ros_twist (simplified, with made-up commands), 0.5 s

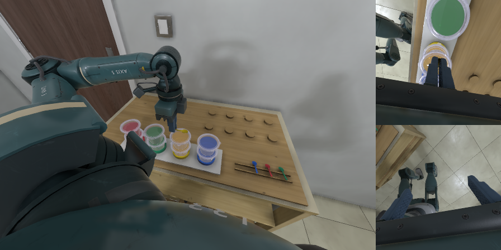R 281 -265 337, 0 0 -100, 0 -100 0, 110. L 282 325 151, -1 1 -100, 86 50 0, 4. Base. Head 45 43. Camera 88 59 466, 52 52 -68, 71 -71 0

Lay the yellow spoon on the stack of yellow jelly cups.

right_twist: {linear: {x: 0.000, y: 0.000, z: 0.000}, angular: {x: 0.00, y: 0.00, z: 0.00}}
right_gripper: {position: 0.110}
left_twist: {linear: {x: -0.002, y: 0.002, z: -0.038}, angular: {x: 0.00, y: 0.00, z: -0.02}}
left_gripper: {position: 0.005}
cmd_vel: {linear: {x: 0.000, y: 0.000}, angular: {z: 0.000}}
head: {pan: 0.00, tilt: 0.00}
